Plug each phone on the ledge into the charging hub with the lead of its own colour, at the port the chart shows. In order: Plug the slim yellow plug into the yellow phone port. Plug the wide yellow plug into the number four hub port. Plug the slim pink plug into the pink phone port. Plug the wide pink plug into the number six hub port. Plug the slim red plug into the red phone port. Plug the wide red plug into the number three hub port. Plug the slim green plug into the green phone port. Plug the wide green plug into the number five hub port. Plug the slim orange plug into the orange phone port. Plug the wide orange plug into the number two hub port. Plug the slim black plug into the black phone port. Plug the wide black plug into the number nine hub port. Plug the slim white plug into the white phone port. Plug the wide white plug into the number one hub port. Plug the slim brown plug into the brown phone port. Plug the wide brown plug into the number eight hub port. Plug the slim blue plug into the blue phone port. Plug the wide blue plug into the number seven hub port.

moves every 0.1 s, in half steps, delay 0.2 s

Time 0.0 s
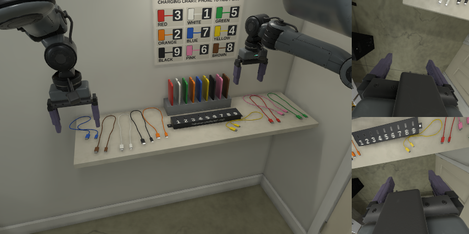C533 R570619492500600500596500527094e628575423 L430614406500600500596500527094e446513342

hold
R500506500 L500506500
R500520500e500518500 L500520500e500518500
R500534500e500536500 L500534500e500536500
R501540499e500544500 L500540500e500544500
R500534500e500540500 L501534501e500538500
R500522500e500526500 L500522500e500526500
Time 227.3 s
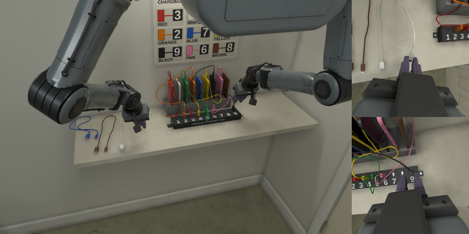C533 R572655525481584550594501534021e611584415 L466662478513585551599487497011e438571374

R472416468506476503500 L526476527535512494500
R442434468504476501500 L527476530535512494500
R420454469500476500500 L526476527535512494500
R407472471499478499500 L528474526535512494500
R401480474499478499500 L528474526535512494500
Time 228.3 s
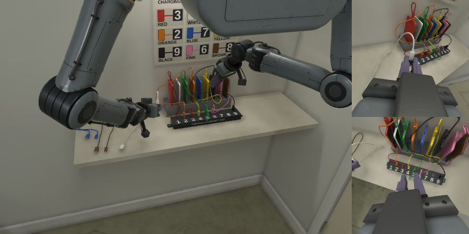C533 R531629507462584539570499571021e612584416 L482648494537531587593490464011e444575375

R401484471499478499500 L526472522534512496500
R403482472499478499500 L526474522534512496500
R403482472497480497500 L523478519528510496500
R404484474496480499500 L516484515520506496500
R414498481496484499500 L510490507511504497500
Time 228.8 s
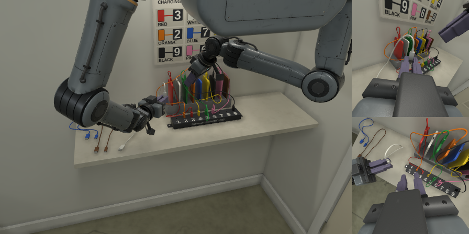C533 R507625501458586530557499582021e602587430 L489641499546505588589498454011e447579384

R433522493499490499500
R456534503500494500500
R475534507
R485528508
R490522507
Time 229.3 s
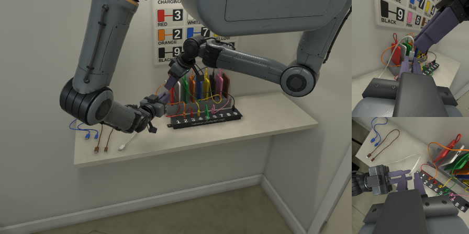C533 R491631499456586525549500587021e591587436 L490640500548500588588499452011e448580386

R493514505
hold
R500502500
R500502500500500500479
hold
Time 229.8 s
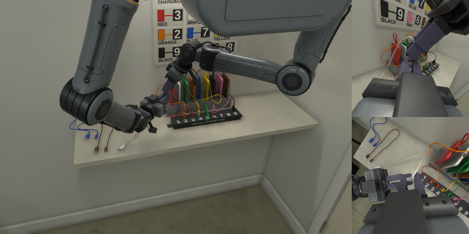C533 R489634500456586525549500587021e589587437 L490640500548500588588499452011e448580386

R500498500
hold
hold
hold
hold
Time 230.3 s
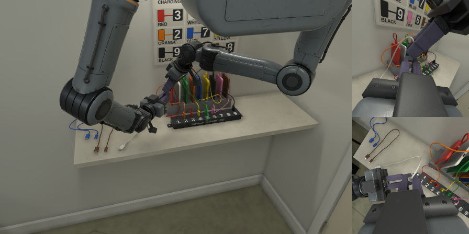C533 R489634500456586525549500587006e589587437 L490640500548500588588499452011e448580386

hold
hold
hold
hold
hold
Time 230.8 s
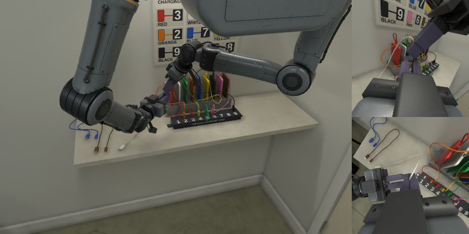C533 R489634500456586525549500587006e589587437 L490640500548500588588499452011e448580386

hold
L500500500500500500515
L500500500500500500511
hold
hold
hold
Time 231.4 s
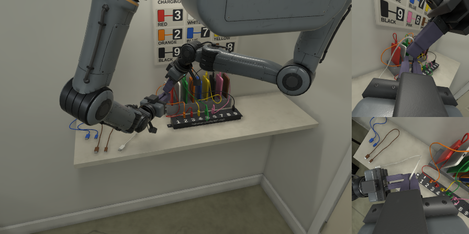C533 R489634500456586525549500587006e589587437 L490640500548500588588499452011e448580386

hold
L495500493
L488500478
L475506463496500504500
L463516452485502510500
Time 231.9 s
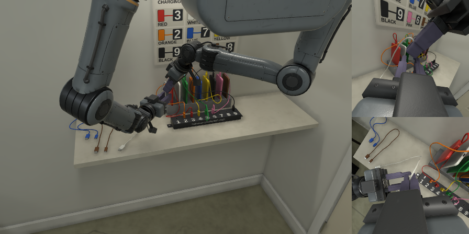C533 R489634500456586525549500587006e589587437 L489640499548500588588499452022e447579384

L460524458477504516500
L464528472471504519500
L470528483470502521500e454470493
L473530485470502521500e457472499
L471530487470504521500e465476503
